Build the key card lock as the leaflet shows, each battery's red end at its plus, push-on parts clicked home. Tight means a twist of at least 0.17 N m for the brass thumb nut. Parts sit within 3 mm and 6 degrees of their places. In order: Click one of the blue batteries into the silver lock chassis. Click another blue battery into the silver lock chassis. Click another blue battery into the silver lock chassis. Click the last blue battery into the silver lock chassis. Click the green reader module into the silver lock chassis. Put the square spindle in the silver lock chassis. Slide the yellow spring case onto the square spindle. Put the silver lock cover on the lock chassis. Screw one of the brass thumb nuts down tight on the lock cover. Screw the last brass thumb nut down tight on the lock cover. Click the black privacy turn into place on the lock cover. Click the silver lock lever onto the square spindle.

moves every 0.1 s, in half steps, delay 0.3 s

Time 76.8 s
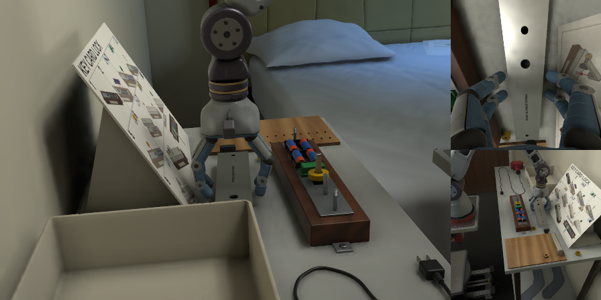C521 R499591458500600500400500500063t519460647i518540647m482540647r482459647e560456460

R500502500t500509498i500486497m500486497r500514497
Rt500519495i500472492m500471492r500529492
Rt500526492i500462487m500461487r500538487
Rt500525492
R500496500
R500478500m500463487
R504452501
R523424502
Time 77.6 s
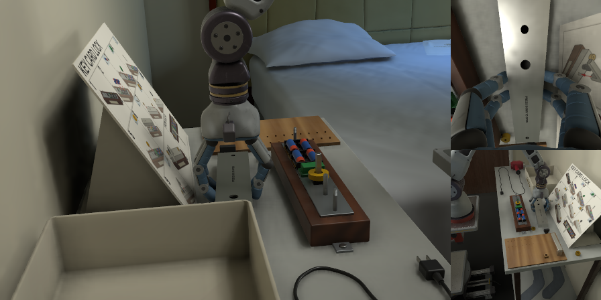C521 R499592457500600500400500500052t519467646i518534646m482534646r482466646e559457460

R545408505500496500500
R572410509500494500500
R592426511500492500500
R608444512500492500500
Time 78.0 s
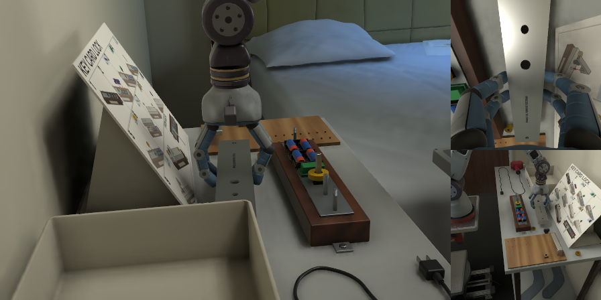C521 R500584458500600500400500500051t519467646i518534646m482534646r482466646e566452461

R609462511500490500500
R585496510
R554528508500496497500
R524546504
